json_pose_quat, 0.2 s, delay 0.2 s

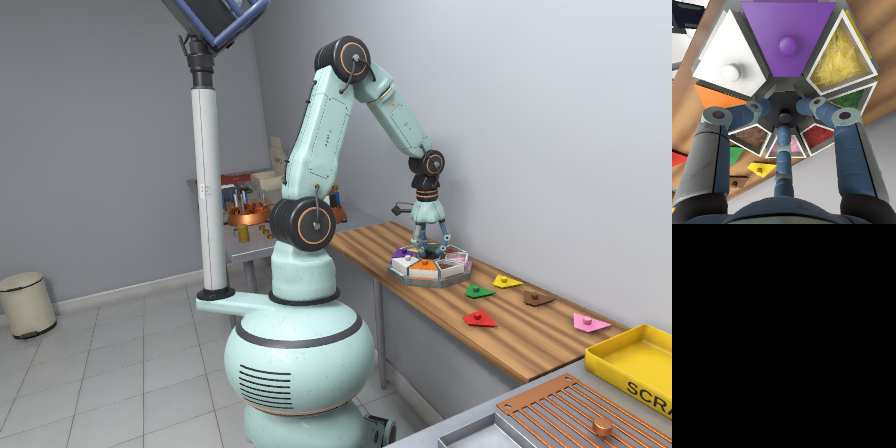R 286 -228 64, 1 0 -100, 86 -51 1, 34, tips 0 -26 147, 21 13 147, -22 13 147. Camera -854 -420 512, 88 36 -29, 36 -93 -9
{"arm": {"position": [0.286, -0.228, 0.064], "rotation": [0.003, 0.869, 0.496, 0.002], "gripper": 0.034, "thumb": [0.000, -0.026, 0.147], "index": [0.021, 0.013, 0.147], "middle": [-0.022, 0.013, 0.147]}}

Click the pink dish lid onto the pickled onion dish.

{"arm": {"position": [0.283, -0.232, 0.089], "rotation": [0.004, 0.869, 0.496, 0.003], "gripper": 0.031, "thumb": [0.000, -0.023, 0.147], "index": [0.021, 0.012, 0.147], "middle": [-0.020, 0.012, 0.147]}}
